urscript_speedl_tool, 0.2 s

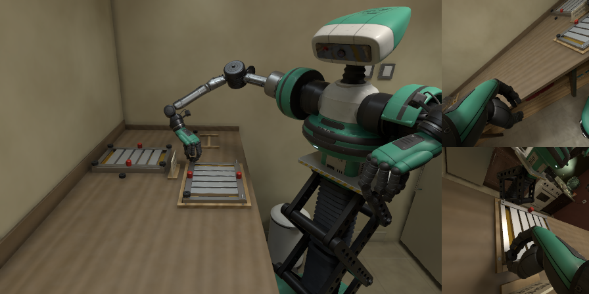R -113 520 1140, 0 100 0, 86 0 -52, 23, tips 14 26 125, 24 64 126, 6 63 127, -10 40 66, -21 39 59. L 318 288 474, 1 100 1, 100 -1 4, 16, tips 15 -31 125, 23 -61 126, 7 -62 126, -10 -40 66, -21 -39 59. Base. Camera 573, 1 38 93, 100 -3 0

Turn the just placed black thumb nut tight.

speedl(in_tool([0.003, -0.002, -0.003, 0.00, -0.01, 1.91]), a=5) # right
rq_move(241) # right
set_thumb([0.002, 0.062, -0.018]) # right
set_index([-0.003, -0.022, -0.008]) # right
set_middle([0.000, -0.030, -0.015]) # right
set_ring([0.000, 0.000, -0.015]) # right
set_little([0.001, 0.000, -0.012]) # right
speedl(in_tool([0.000, 0.000, 0.000, 0.00, 0.00, 0.00]), a=5) # left
rq_move(213) # left
set_thumb([0.000, 0.000, 0.000]) # left
set_index([0.000, 0.000, 0.000]) # left
set_middle([0.000, 0.000, 0.000]) # left
set_ring([0.000, 0.000, 0.000]) # left
set_little([0.000, 0.000, 0.000]) # left
set_base([0.000, 0.000, 0.00])
